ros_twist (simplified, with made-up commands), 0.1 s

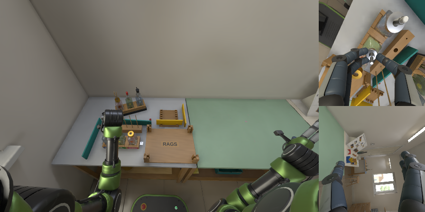R 392 -625 344, 61 -79 4, -2 3 100, 126, tips 0 -75 146, 12 74 147, -12 74 147. L 473 264 152, -3 8 -100, 86 51 2, 15, tips 0 18 144, 12 -17 145, -12 -11 146. Base. Camera 110 1 805, 66 2 -75, 3 -100 0

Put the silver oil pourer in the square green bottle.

right_twist: {linear: {x: -0.003, y: -0.003, z: 0.000}, angular: {x: 0.00, y: 0.00, z: 0.00}}
right_gripper: {position: 0.126}
right_thumb: {thumb_x: 0.000, thumb_y: 0.000, thumb_z: 0.000}
right_index: {index_x: 0.000, index_y: 0.000, index_z: 0.000}
right_middle: {middle_x: 0.000, middle_y: 0.000, middle_z: 0.000}
left_twist: {linear: {x: 0.000, y: -0.003, z: -0.041}, angular: {x: 0.00, y: 0.00, z: 0.00}}
left_gripper: {position: 0.000}
left_thumb: {thumb_x: 0.000, thumb_y: -0.033, thumb_z: -0.032}
left_index: {index_x: 0.000, index_y: 0.030, index_z: -0.021}
left_middle: {middle_x: 0.000, middle_y: 0.024, middle_z: -0.023}
cmd_vel: {linear: {x: 0.000, y: 0.000}, angular: {z: 0.00}}
